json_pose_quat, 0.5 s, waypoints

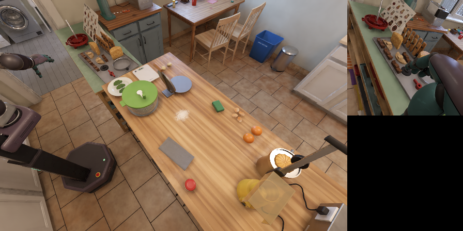R 378 -101 1252, 18 28 -94, 97 9 21, 96, tips 15 -12 123, 21 106 124, 4 106 125, -13 107 122, -28 104 102. Base. Camera -204 -1037 1852, 52 10 -85, 17 -99 -2
{"arm": {"position": [0.378, -0.101, 1.252], "rotation": [0.026, -0.655, -0.737, -0.165], "gripper": 0.096, "thumb": [0.015, -0.012, 0.123], "index": [0.021, 0.106, 0.124], "middle": [0.004, 0.106, 0.125], "ring": [-0.013, 0.107, 0.122], "little": [-0.028, 0.104, 0.102]}, "base": [0.000, 0.000, 0.000]}

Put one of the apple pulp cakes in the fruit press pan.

{"arm": {"position": [0.378, -0.100, 1.252]}, "base": [0.102, 0.130, -0.151]}
